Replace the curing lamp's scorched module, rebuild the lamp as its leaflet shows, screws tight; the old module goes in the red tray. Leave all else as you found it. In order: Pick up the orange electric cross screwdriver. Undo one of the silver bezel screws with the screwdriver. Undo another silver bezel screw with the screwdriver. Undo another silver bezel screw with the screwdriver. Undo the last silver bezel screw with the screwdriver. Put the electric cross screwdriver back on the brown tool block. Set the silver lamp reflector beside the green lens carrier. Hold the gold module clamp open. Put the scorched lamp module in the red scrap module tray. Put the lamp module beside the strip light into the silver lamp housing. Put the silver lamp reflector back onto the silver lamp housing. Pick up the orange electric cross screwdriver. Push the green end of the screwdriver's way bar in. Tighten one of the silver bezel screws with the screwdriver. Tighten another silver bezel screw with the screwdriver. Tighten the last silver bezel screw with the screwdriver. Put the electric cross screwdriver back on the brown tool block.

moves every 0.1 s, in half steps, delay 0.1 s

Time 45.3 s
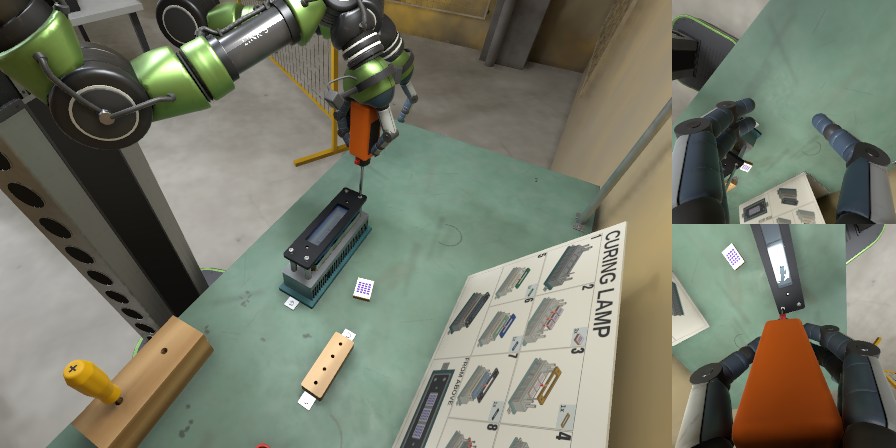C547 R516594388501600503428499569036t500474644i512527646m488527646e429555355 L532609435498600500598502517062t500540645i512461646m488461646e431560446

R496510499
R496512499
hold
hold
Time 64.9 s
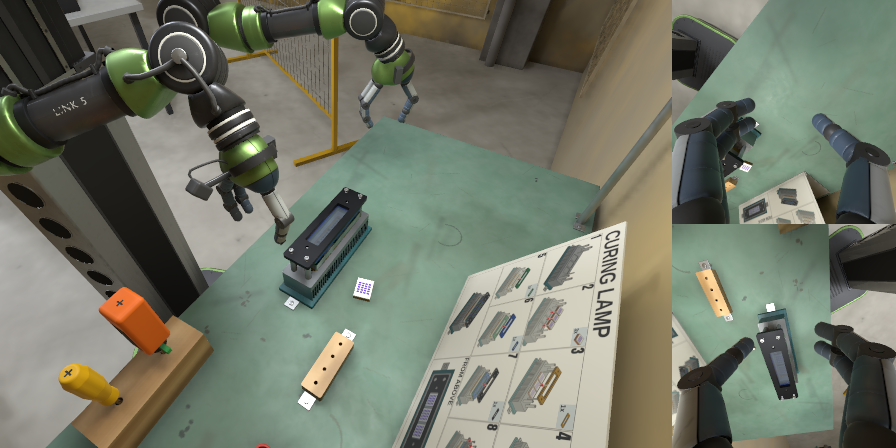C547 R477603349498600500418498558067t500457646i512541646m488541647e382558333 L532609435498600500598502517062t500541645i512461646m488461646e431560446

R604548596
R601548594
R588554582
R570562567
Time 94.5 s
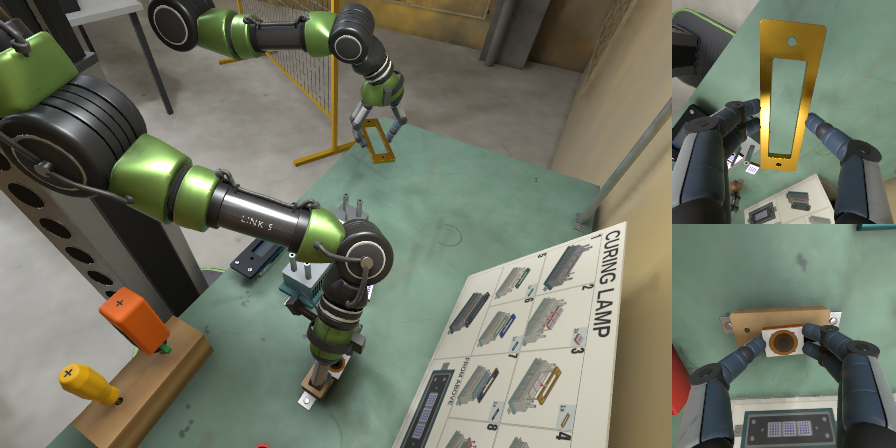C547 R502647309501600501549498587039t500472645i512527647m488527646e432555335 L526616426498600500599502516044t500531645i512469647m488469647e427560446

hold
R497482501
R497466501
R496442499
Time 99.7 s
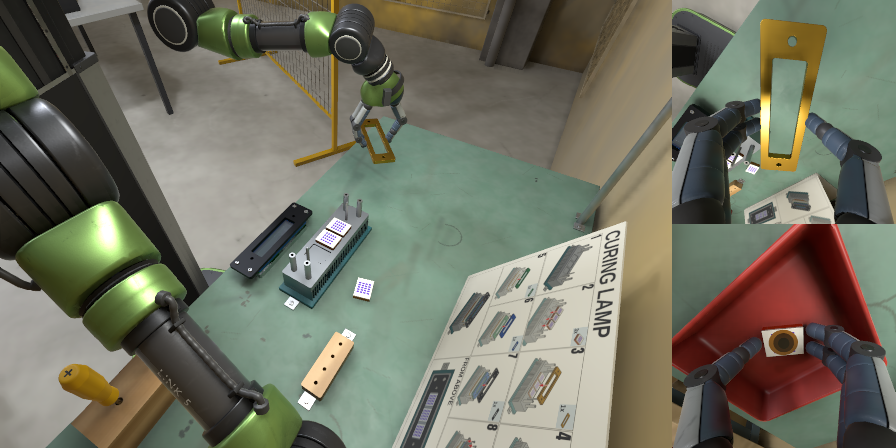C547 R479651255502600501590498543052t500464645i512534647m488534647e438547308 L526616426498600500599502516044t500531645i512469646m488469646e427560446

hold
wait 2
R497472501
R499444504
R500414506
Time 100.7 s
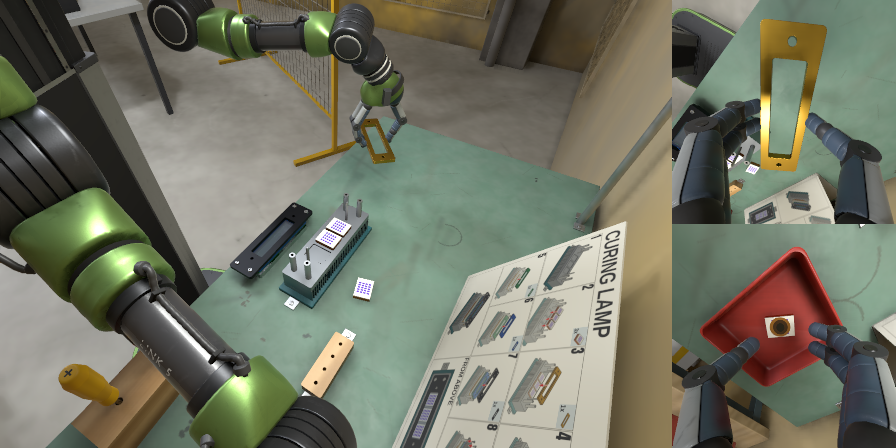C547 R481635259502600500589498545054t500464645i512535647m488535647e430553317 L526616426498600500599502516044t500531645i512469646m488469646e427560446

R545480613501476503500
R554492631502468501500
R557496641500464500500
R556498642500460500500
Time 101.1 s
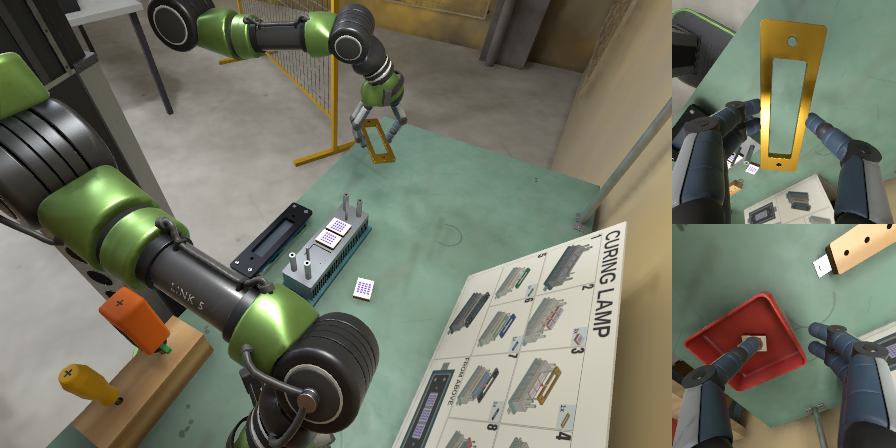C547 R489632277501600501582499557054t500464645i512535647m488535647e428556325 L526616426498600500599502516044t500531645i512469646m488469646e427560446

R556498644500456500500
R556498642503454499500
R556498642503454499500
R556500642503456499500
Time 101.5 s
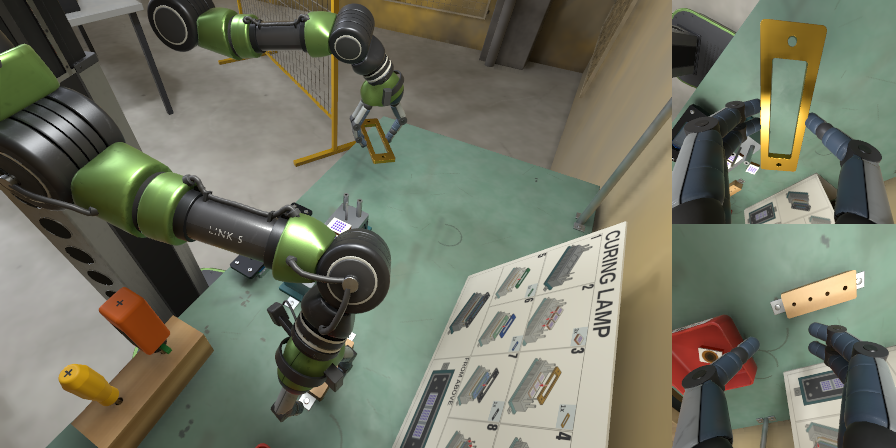C547 R498632299501600501566499575054t500464645i512535647m488535647e427557333 L526616426498600500599502516044t500531645i512469646m488469646e427560446

R556502642503458499500
R556506642503460499500
R556510642503458499500
R557518641500458500500
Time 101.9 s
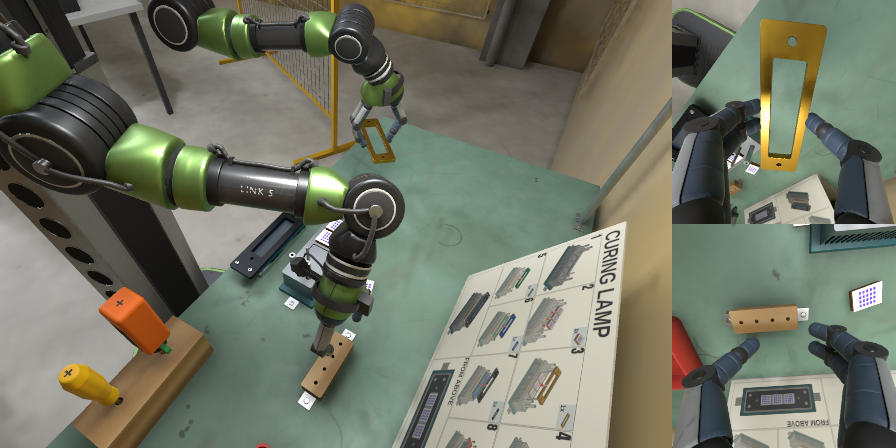C547 R506633321501600501548499588054t500464645i512535647m488535647e431556338 L526616426498600500599502516044t500531645i512469646m488469646e427560446

R554526637500460500500
R550536625501466498500
R542544610503472499500
R531554581503482499500
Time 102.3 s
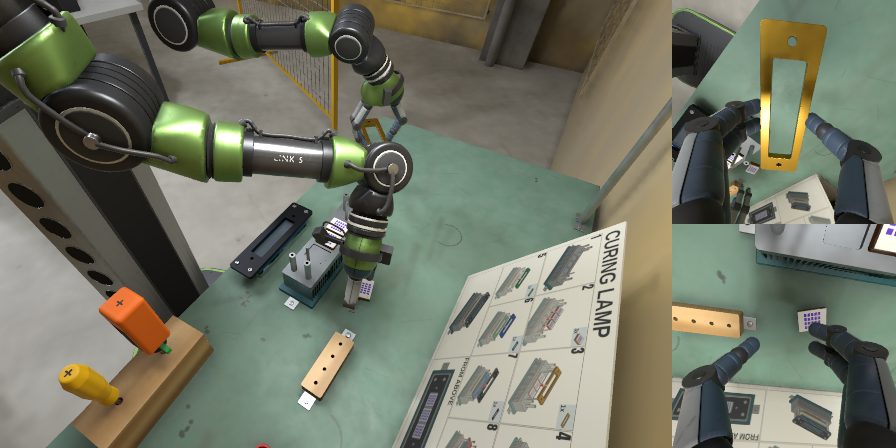C547 R515638341500600501529499596054t500464645i512535647m488535647e439552345 L526616426498600500599502516044t500531645i512469646m488469646e427560446

R518558551
R507544523
hold
hold
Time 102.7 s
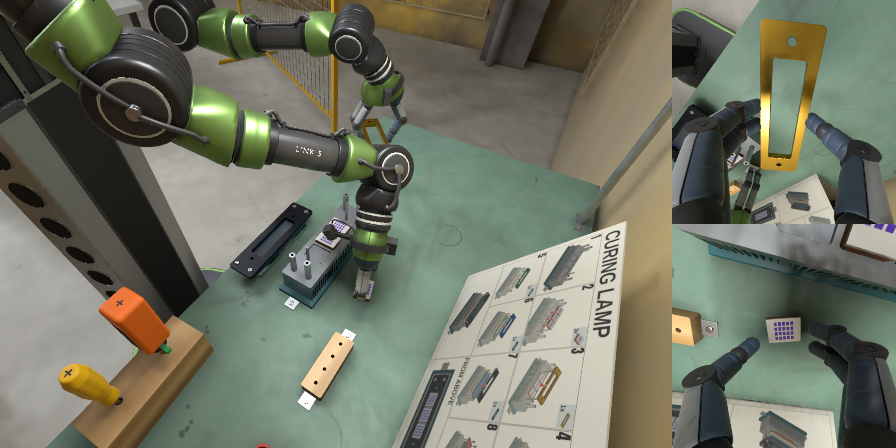C547 R517646348500600501525499597054t500464645i512535647m488535647e447548348 L526616426498600500599502516044t500531645i512469646m488469646e427560446

hold
hold
hold
hold
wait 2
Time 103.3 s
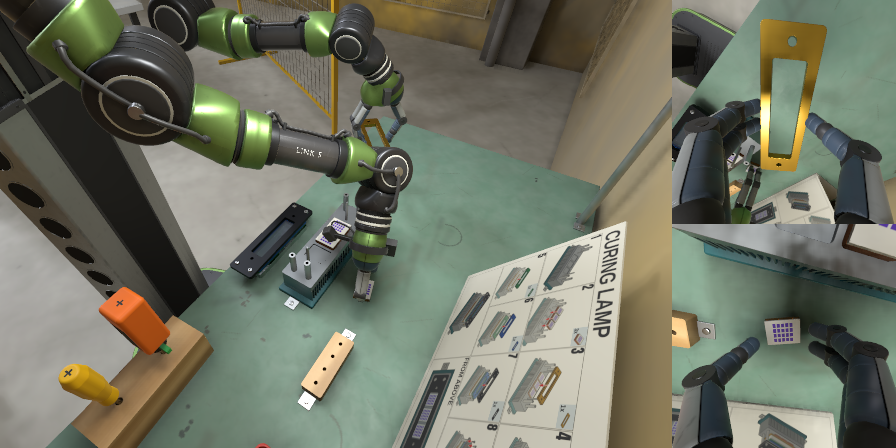C547 R517646348500600502525498597054t500464645i512535647m488535647e447548349 L526616426498600500599502516044t500531645i512469646m488469646e427560446

hold
R497500497
hold
hold
R498498499
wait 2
R497496497501516498500
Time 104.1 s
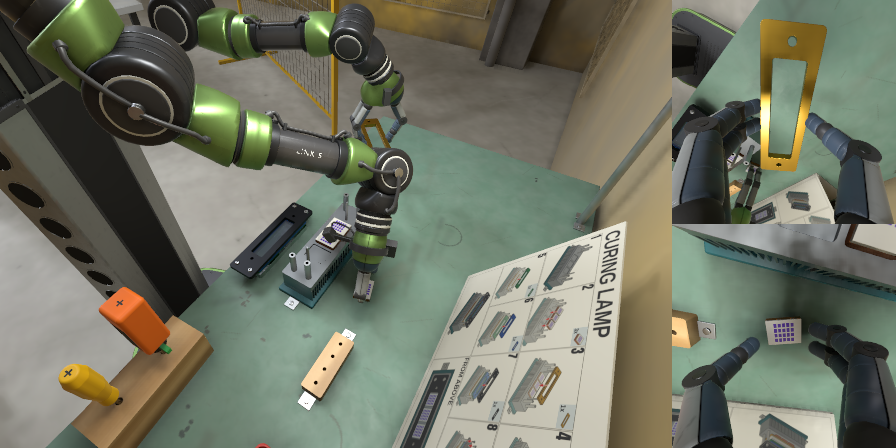C547 R517646348500600502525498597054t500464645i512535647m488535647e447548349 L526616426498600500599502516044t500531645i512469646m488469646e427560446

R498494493500534494500
R498492489501558490500
R497490484503578486500
R495490483507592486500
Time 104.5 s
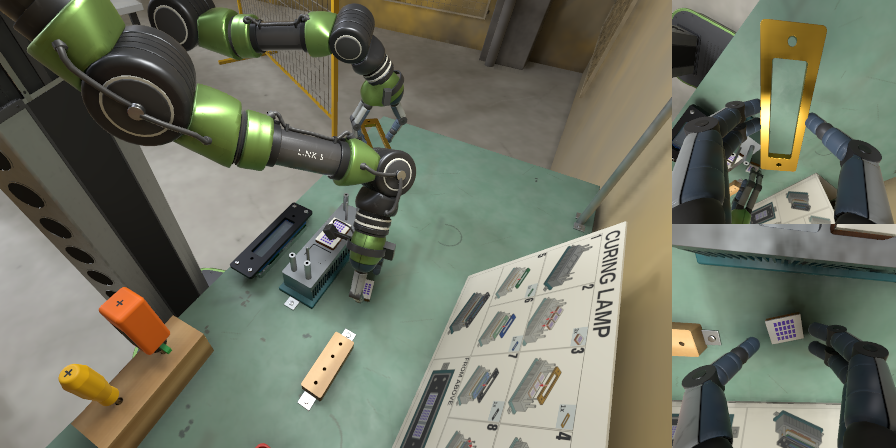C547 R517646347505600502548496588054t500464645i512535647m488535647e448548348 L526616426498600500599502516044t500531645i512469646m488469646e427560446

R496490482509598486500
R496490482511600487500
R498490482513602488500
R498490482514602490500
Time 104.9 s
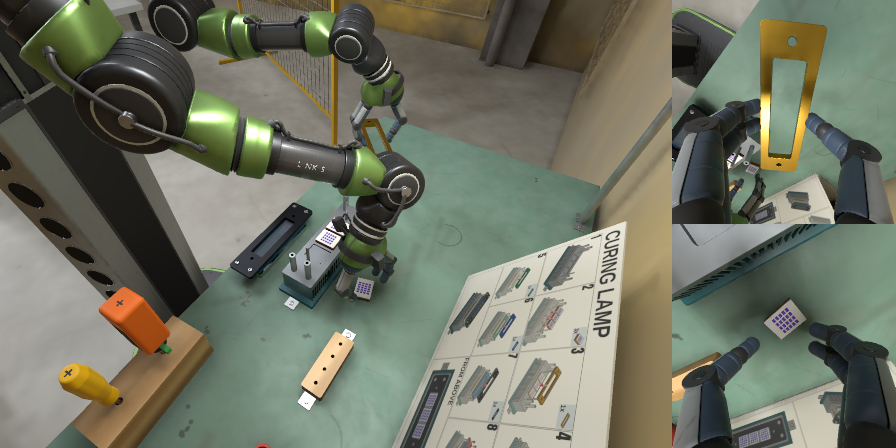C547 R518644344514599502585487551054t500464645i512535647m488535647e447548344 L526616426498600500599502516044t500531645i512469646m488469646e427560446

R496488482516602491500
R496488482517602493500
R495488483518600496500
R498488487518596498500
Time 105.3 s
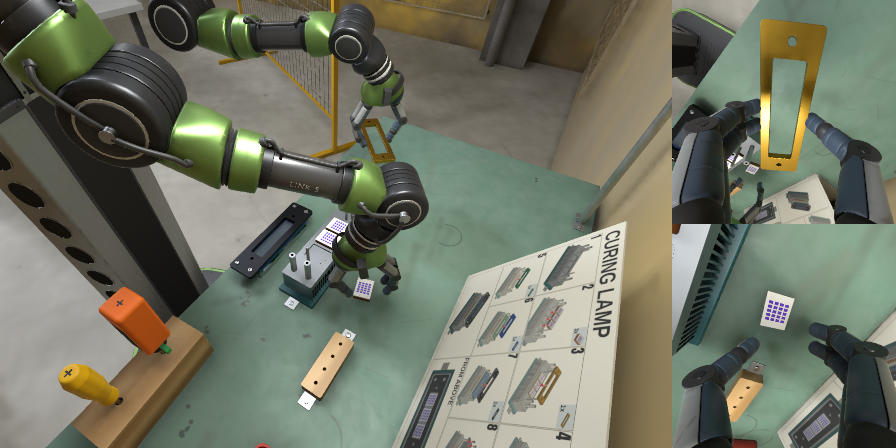C547 R518643341519598501598481497054t500464645i512535647m488535647e445550340 L526616426498600500599502516044t500531645i512469646m488469646e427560446

R497488490517590500500
R497488497516586501500
R499488504516584503500
R499490510515588505500
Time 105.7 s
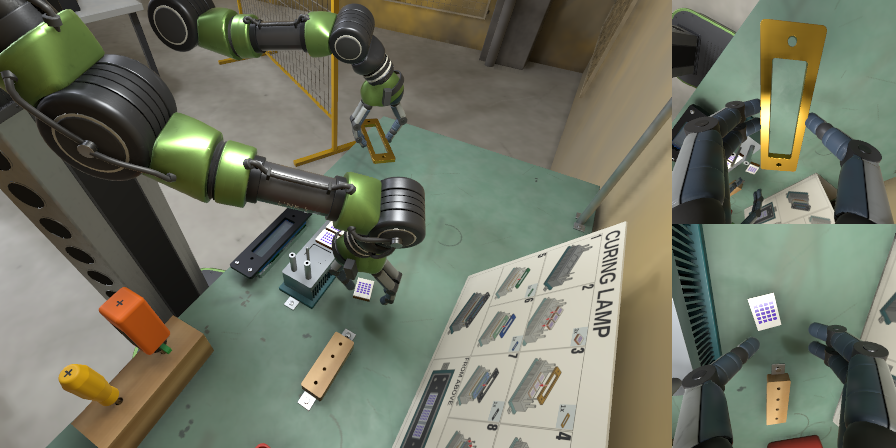C547 R518641340519598500585483451054t500464645i512535647m488535647e442551337 L526616426498600500599502516044t500531645i512469646m488469646e427560446

R497492516516592508500
R496494518516598510500
R498494518515600512500
R496496518512602513500
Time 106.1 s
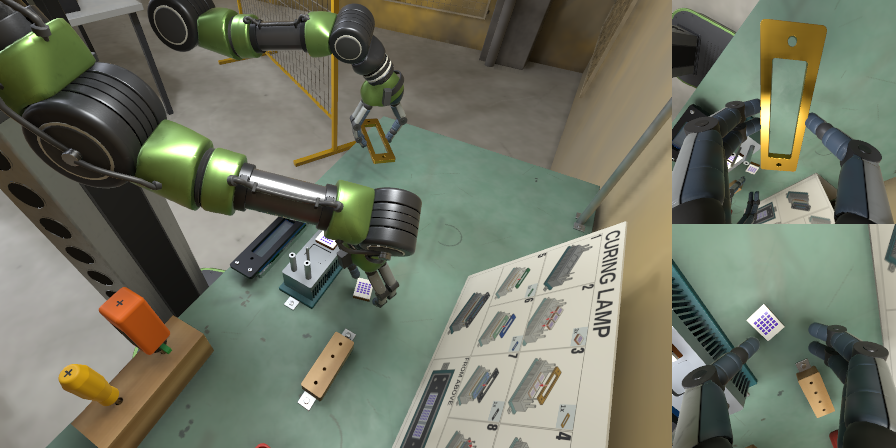C547 R518640343514599499551492414054t500464645i512535647m488535647e438553336 L526616426498600500599502516044t500531645i512469646m488469646e427560446

R499496516512602515500
R497498516509602516500
R497502516507598517500
R497506516504580514500
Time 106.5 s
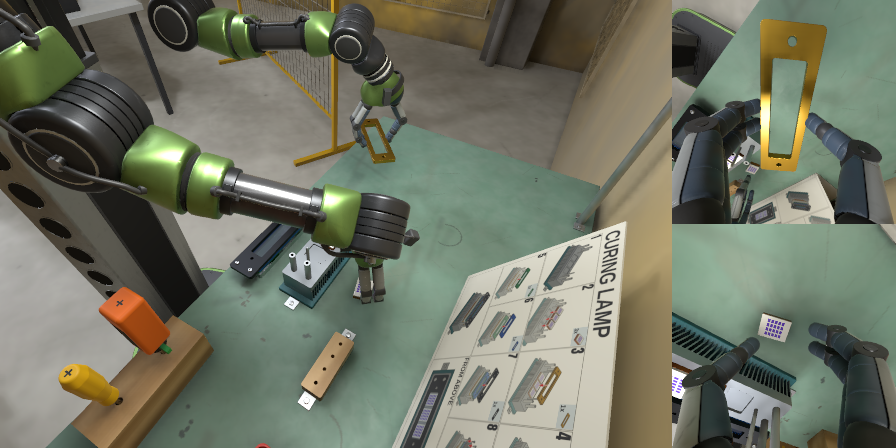C547 R517640345504600498499498400054t500464645i512535647m488535647e434555336 L526616426498600500599502516044t500531645i512469646m488469646e427560446

R497512516501560509500
R497526514501536504500
R499536510499518502500
R498532506
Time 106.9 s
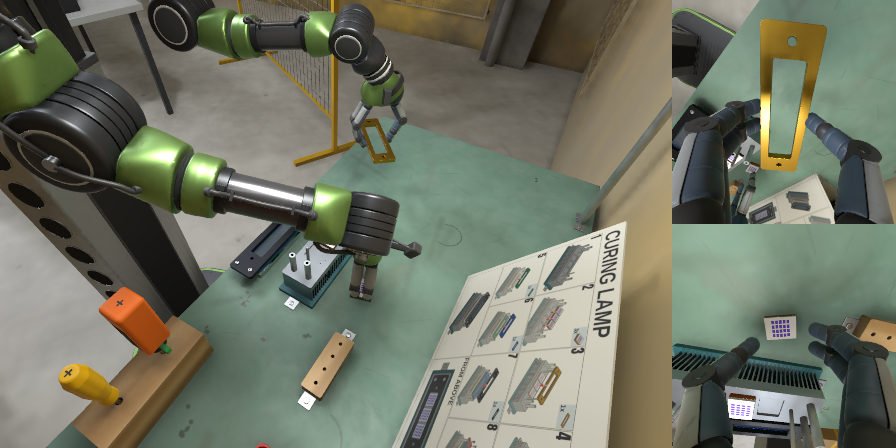C547 R517644347499600498473498404054t500464645i512535647m488535647e433555337 L526616426498600500599502516044t500531645i512469646m488469646e427560446

hold
hold
hold
hold
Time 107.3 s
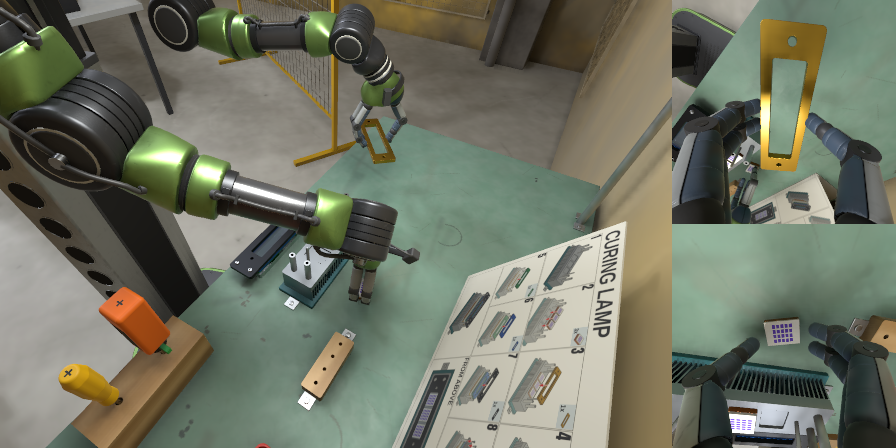C547 R517646348499600498472498404054t500464645i512535647m488535647e434555337 L526616426498600500599502516044t500531645i512469646m488469646e427560446

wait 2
R500490481
R500480464501494498500
R500476458500468494500
R497480465500440489500
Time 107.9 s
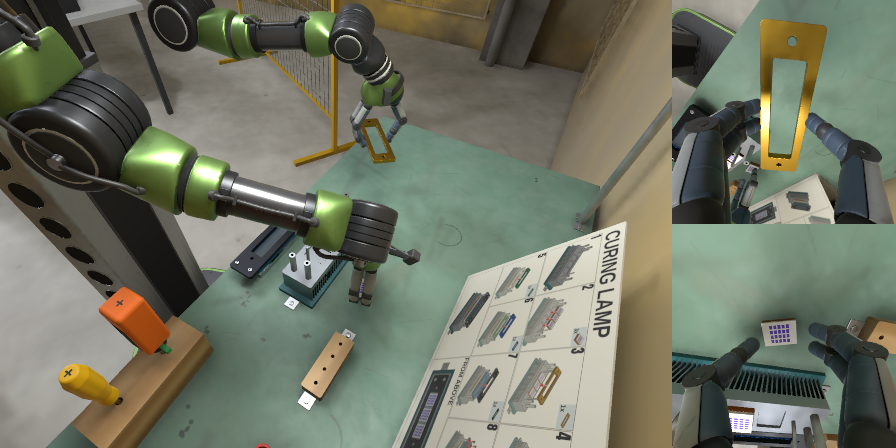C547 R517645346500600498473498404054t500464645i512535647m488535647e434555336 L526616426498600500599502516044t500531645i512469646m488469646e427560446

R498484476496416486500
R497486484495404483500
R497486490493402485500
R497488497492402487500
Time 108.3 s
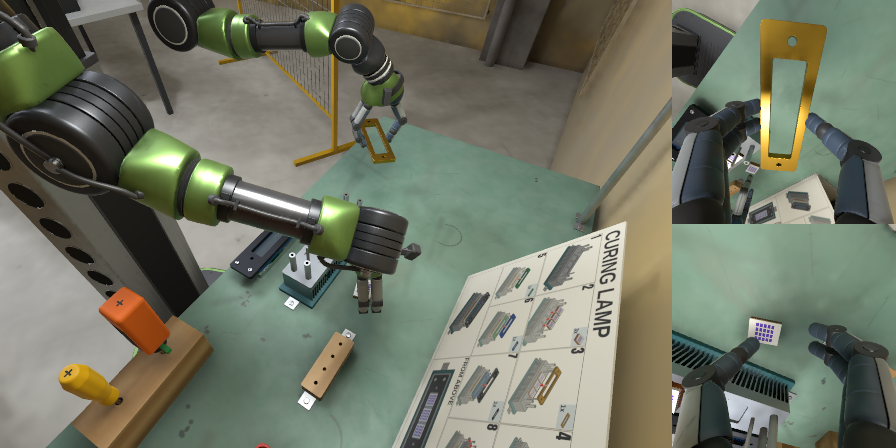C547 R518642340509600498516497401054t500464645i512535647m488535647e436554334 L526616426498600500599502516044t500531645i512469646m488469646e427560446

R497490501489402488500
R496490505487400489500
R497492509486398491500
R494494511486398493500
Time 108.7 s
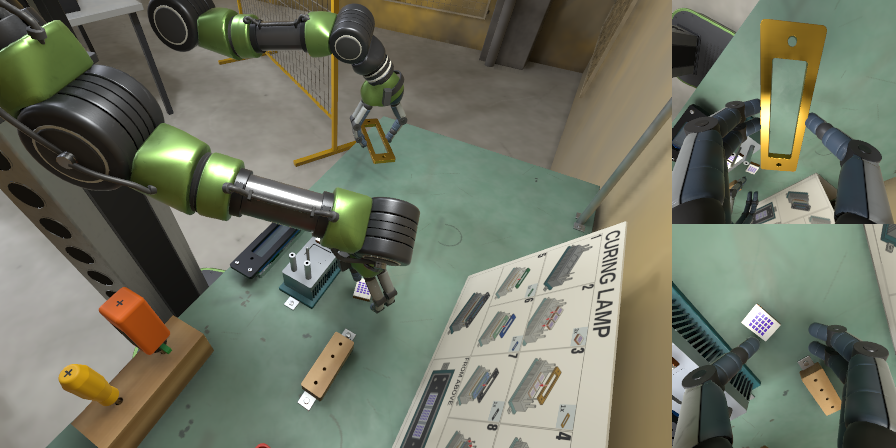C547 R518641340516599499558490419054t500464645i512535647m488535647e439553335 L526616426498600500599502516044t500531645i512469646m488469646e427560446

R495494513482398496500
R495494513482398498500
R497494514481396500500
R495496513482398502500
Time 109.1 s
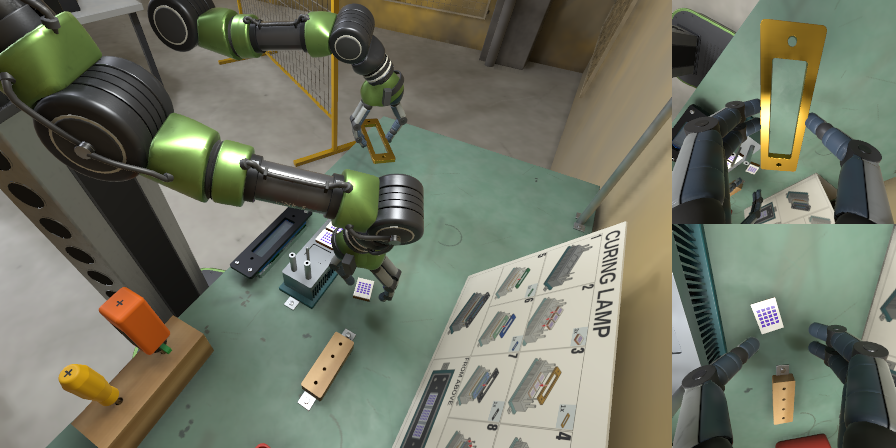C547 R517640342520598501593481469054t500464645i512535647m488535647e442551339 L526616426498600500599502516044t500531645i512469646m488469646e427560446

R496496511482398504500
R498496512483398507500
R499496510484398509500
R499498508485398512500
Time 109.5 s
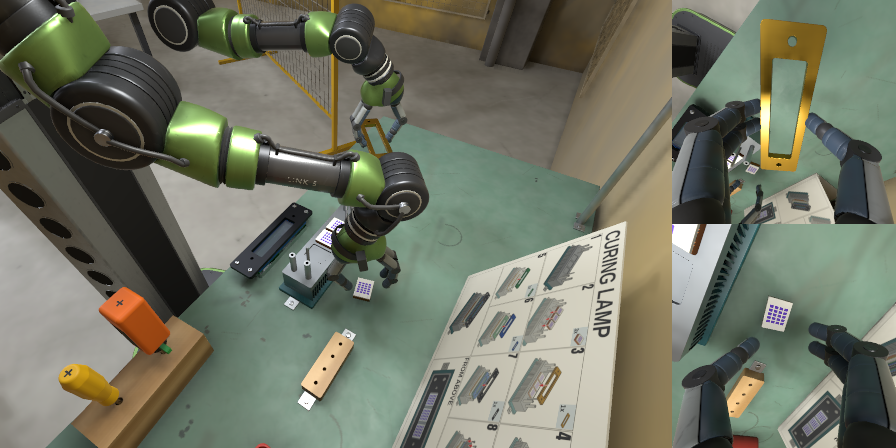C547 R517640344517598502595483525054t500464645i512535647m488535647e444550342 L526616426498600500599502516044t500531645i512469646m488469646e427560446

R497500508487398512500
R497500508489396513500
R497500508490396516500
R497502508490400516500
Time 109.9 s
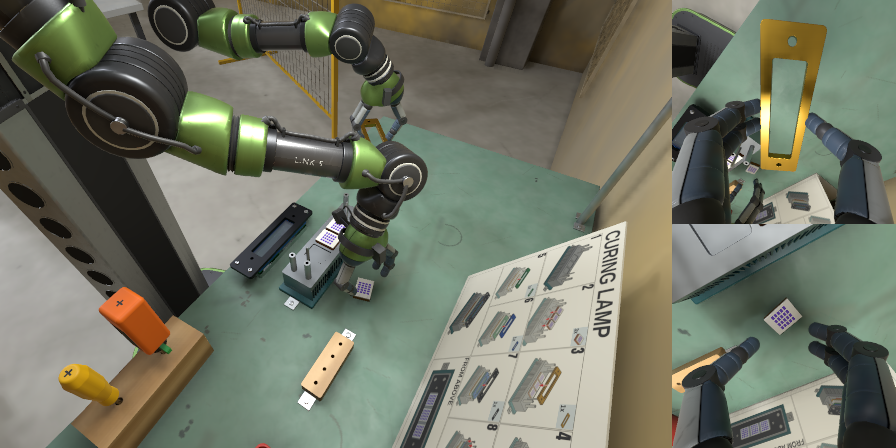C547 R517640345510600503569491572054t500464645i512535647m488535647e445549346 L526616426498600500599502516044t500531645i512469646m488469646e427560446

R497504508494418513500
R498510512497440509500
R496524511498464506500
R497536509
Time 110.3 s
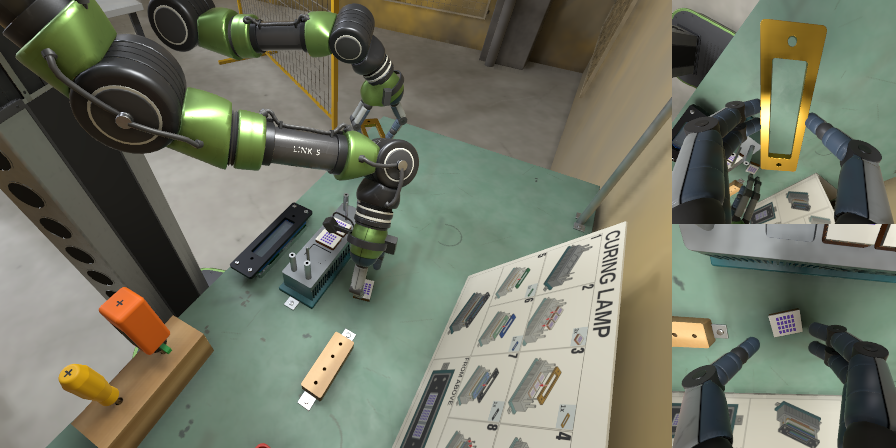C547 R517642347501600502533498594054t500464645i512535647m488535647e445549348 L526616426498600500599502516044t500531645i512469646m488469646e427560446

R496532505
hold
hold
hold
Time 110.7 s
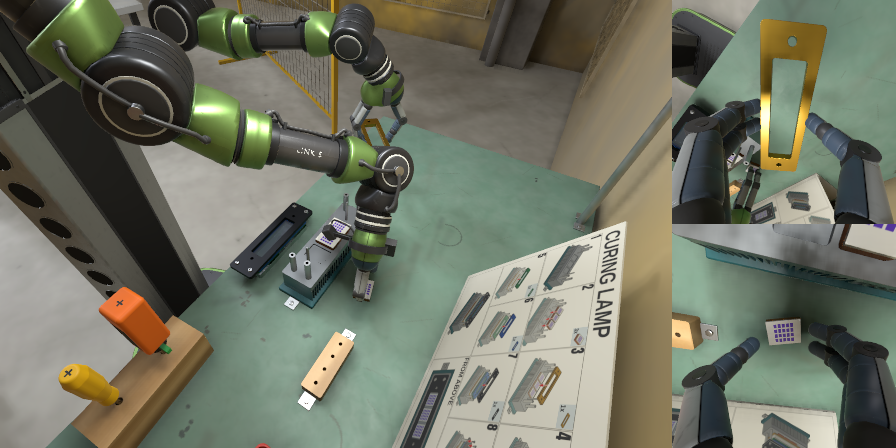C547 R517646348500600501528499596054t500464645i512535647m488535647e447548349 L526616426498600500599502516044t500531645i512469646m488469646e427560446

hold
hold
hold
R499498497501516496500
R498494493500534494500
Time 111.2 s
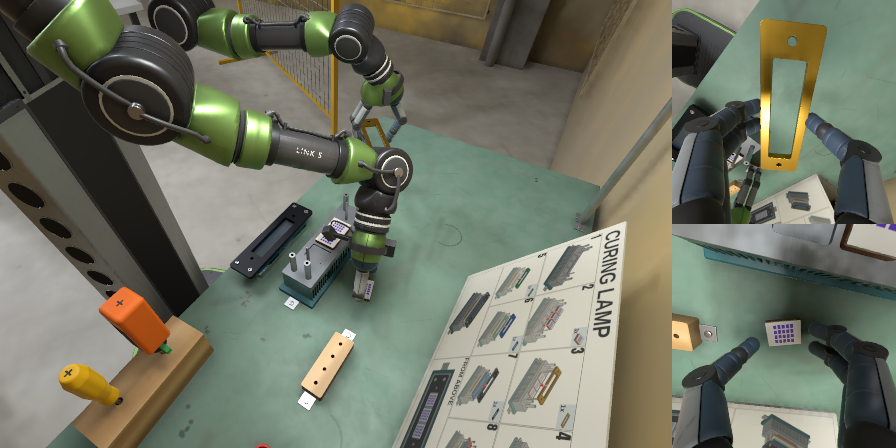C547 R517646348500600502528498596054t500464645i512535647m488535647e447548349 L526616426498600500599502516044t500531645i512469646m488469646e427560446

R498492487501558490500
R497490484505578487500
R498490482507592486500
R498490482509598486500
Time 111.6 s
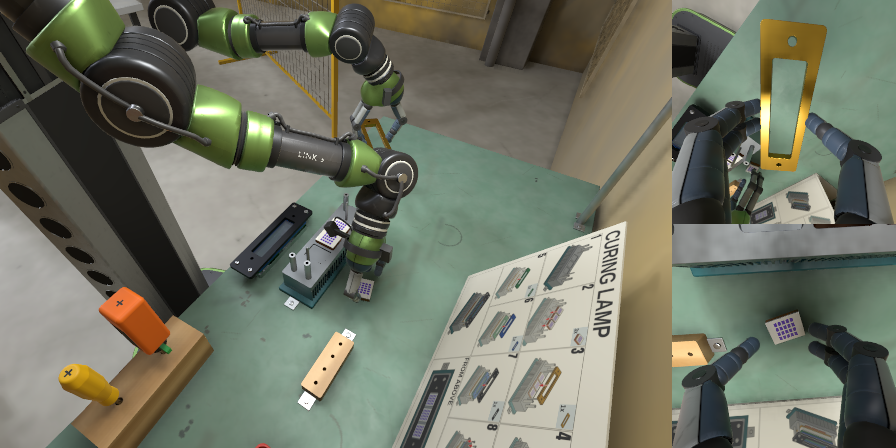C547 R517645346508600502561494579054t500464645i512535647m488535647e448548347 L526616426498600500599502516044t500531645i512469646m488469646e427560446

R498490482511600487500
R498490482513600488500
R498490482514602490500
R496490482515602493500
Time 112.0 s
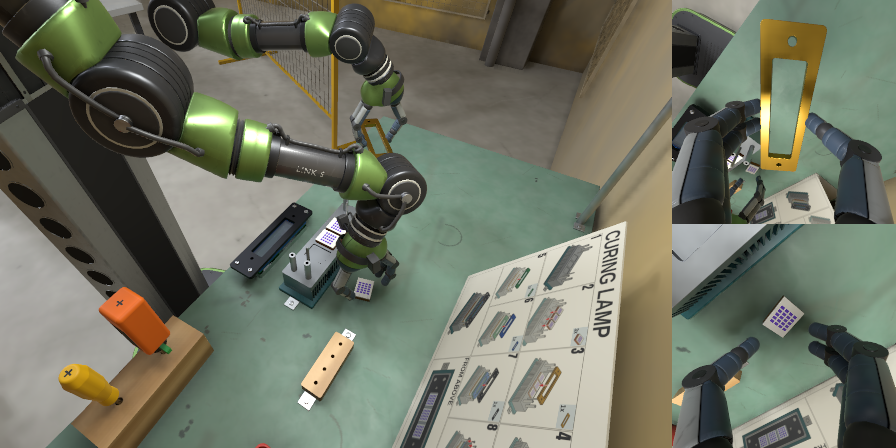C547 R518644343516599502592484536054t500464645i512535647m488535647e447549343 L526616426498600500599502516044t500531645i512469646m488469646e427560446

R496488482517602493500
R498488482517600495500
R498486487518596498500
R497488490517590500500
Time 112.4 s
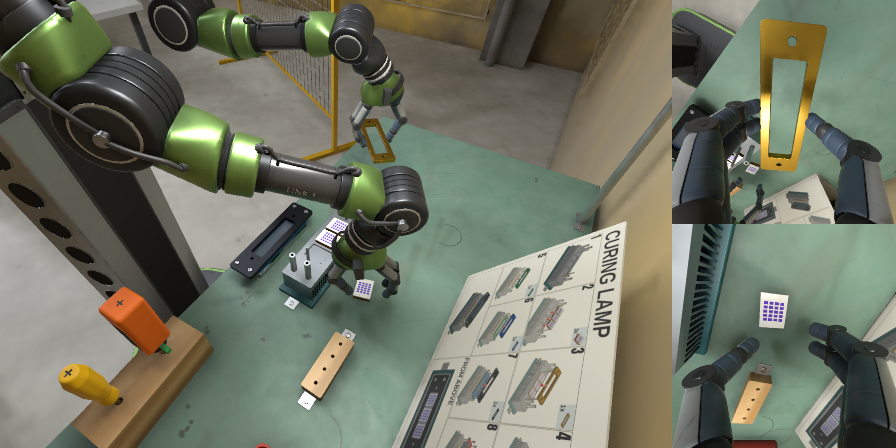C547 R518642341520598500596481482054t500464645i512535647m488535647e444550339 L526616426498600500599502516044t500531645i512469646m488469646e427560446

R497488497516584501500
R499490502516580503500
R499490508515584505500
R497492514516590508500
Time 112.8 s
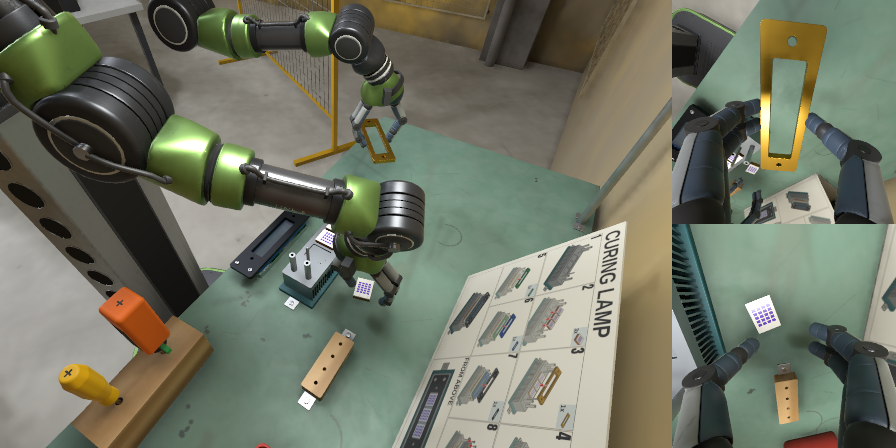C547 R518641341518598500579485440054t500464645i512535647m488535647e441552336 L526616426498600500599502516044t500531645i512469646m488469646e427560446

R496492518516596510500
R497494520515598512500
R495496520512600513500
R498498518510602514500
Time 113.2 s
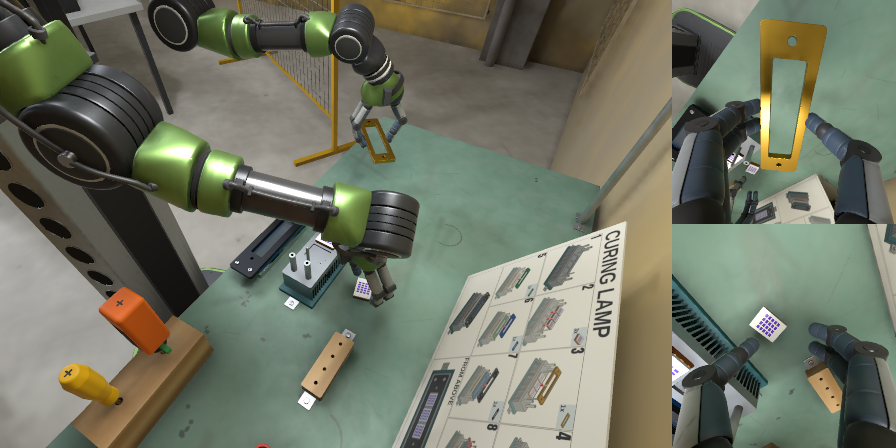C547 R518640343512599499539494408054t500464645i512535647m488535647e437553336 L526616426498600500599502516044t500531645i512469646m488469646e427560446

R499498516507602515500
R497502514505598517500
R499504515504580514500
R497512516503560510500
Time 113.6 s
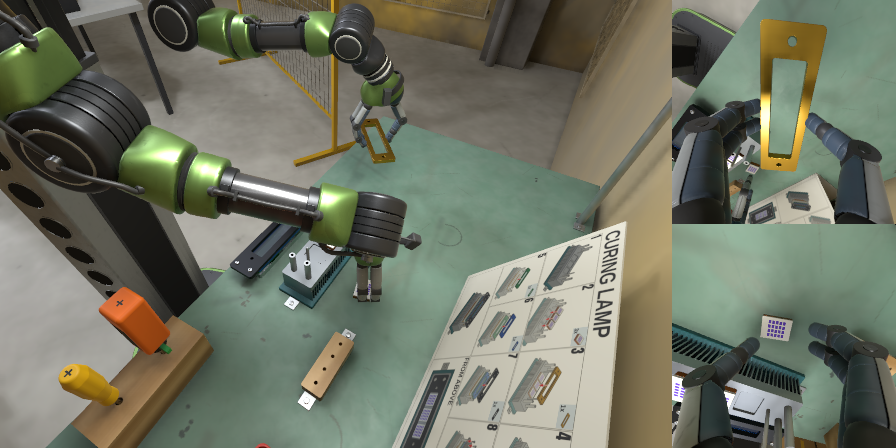C547 R517641346502600498488498401054t500464645i512535647m488535647e433555336 L526616426498600500599502516044t500531645i512469646m488469646e427560446

R497526516501536504500
R496536511
R495532507
R497518501500502500500
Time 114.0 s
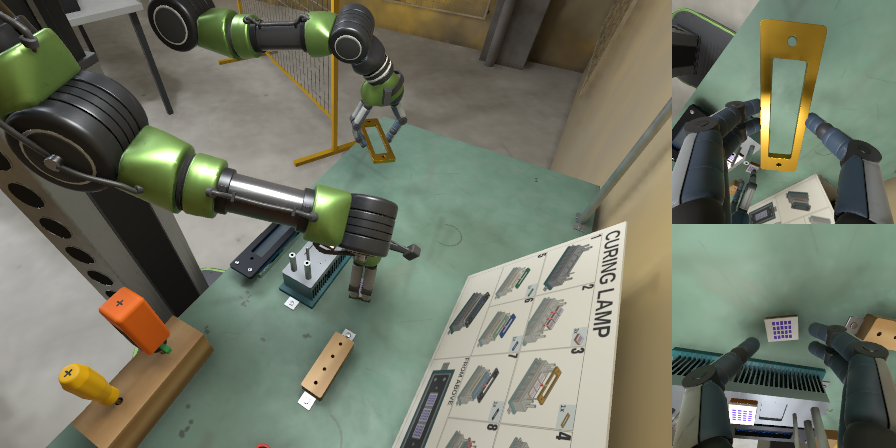C547 R517645348499600498472498404054t500464645i512535647m488535647e433555337 L526616426498600500599502516044t500531645i512469646m488469646e427560446

R497508501
hold
hold
hold
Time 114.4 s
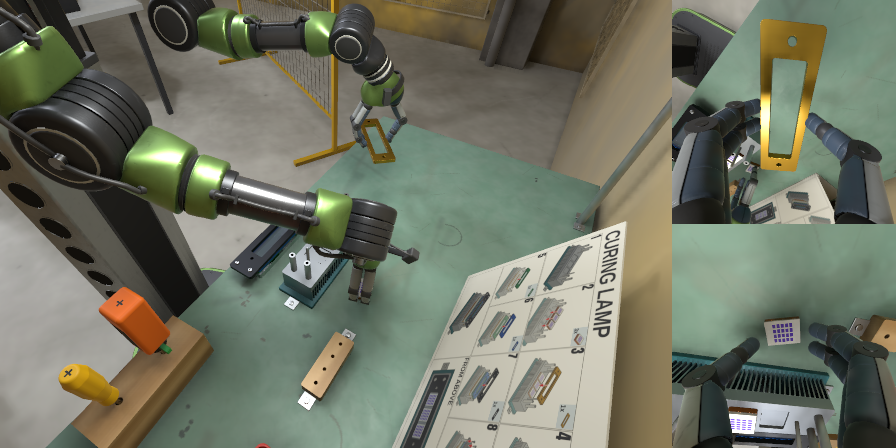C547 R517646348499600498472498404054t500464645i512535647m488535647e434555337 L526616426498600500599502516044t500531645i512469646m488469646e427560446

hold
R497508501
R497518501
R497524501
R497522501
R498514499
